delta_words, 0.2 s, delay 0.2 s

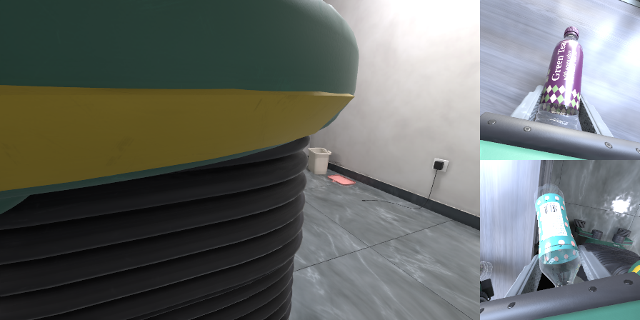R -669 -146 421, 2 99 -12, 74 6 67, 62. L -860 -26 182, -56 78 -29, -47 -1 88, 58. Base. Camera 822, -1 28 96, 100 2 0

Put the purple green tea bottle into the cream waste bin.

R right 33 up 11 near 53 tipnear 3 cw 3 tipright 4 close 9 L right 72 up 50 near 35 tipaway 5 ccw 2 tipright 8 close 10 B500500500
